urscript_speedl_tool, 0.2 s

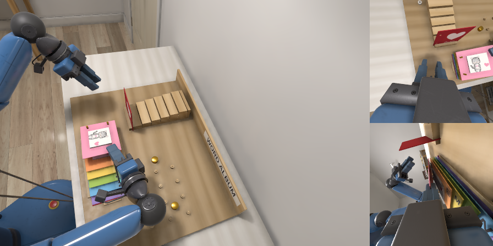R -131 618 303, -58 20 79, 7 98 -20, 1. L -223 568 521, 58 82 0, 0 0 -100, 24. Base. Camera 692, 12 82 56, 99 -14 0

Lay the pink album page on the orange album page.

speedl(in_tool([0.000, 0.000, 0.000, 0.00, 0.00, 0.00]), a=5) # right
rq_move(176) # right
speedl(in_tool([0.000, 0.000, 0.000, 0.00, 0.00, 0.00]), a=5) # left
rq_move(190) # left
set_base([0.000, 0.000, 0.00])
